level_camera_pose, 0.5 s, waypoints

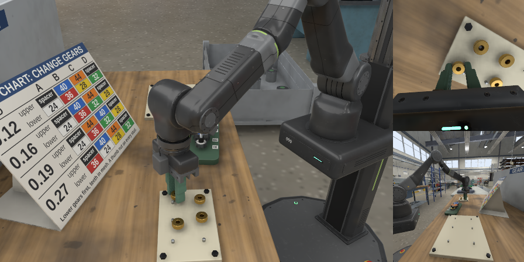R -43 500 584, 0 100 1, 58 0 -82, 24. Camera 529, 0 50 86, 100 0 0
R489625396500600501558500418024

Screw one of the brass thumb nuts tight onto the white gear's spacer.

R491612403500600500583500444014
